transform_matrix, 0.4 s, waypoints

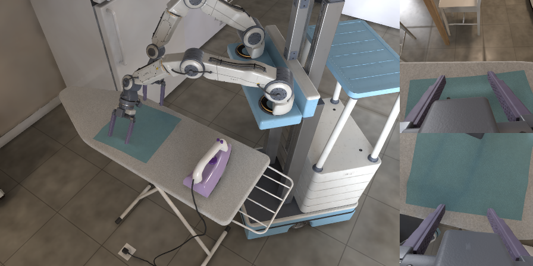R 761 -107 943, 20 27 -94, 81 -59 0, 80. L 929 94 943, 40 47 -79, 76 -65 0, 80. Camera 731 1100 2035, -10 -66 -75, -98 19 -3
right matrix: 0.553 0.809 0.198 0.761 0.761 -0.588 0.273 -0.107 0.338 0.000 -0.941 0.943; gripper: 0.080
left matrix: 0.506 0.764 0.401 0.929 0.601 -0.645 0.472 0.094 0.619 0.002 -0.785 0.943; gripper: 0.080

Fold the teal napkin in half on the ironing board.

right matrix: 0.551 0.809 0.205 0.761 0.760 -0.588 0.277 -0.106 0.345 0.003 -0.939 0.895
left matrix: 0.506 0.764 0.401 0.928 0.601 -0.645 0.471 0.094 0.619 0.003 -0.786 0.895
